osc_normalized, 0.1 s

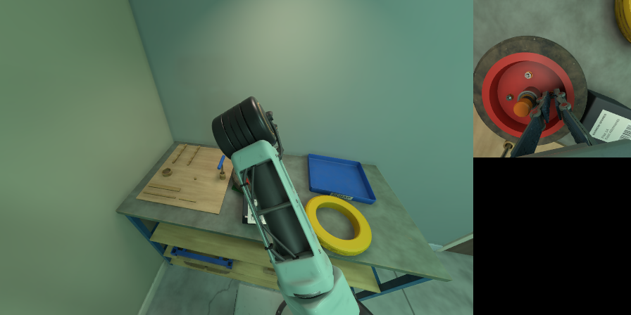R 554 133 987, 1 -1 -100, -72 -70 0, 12. Base. Camera 3 151 1593, 74 14 -65, 19 -98 0

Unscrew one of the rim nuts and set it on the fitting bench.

[0.002, 0.002, 0.001, 0.000, 0.001, 0.317, 1.00, 0.000, 0.000, 0.000]
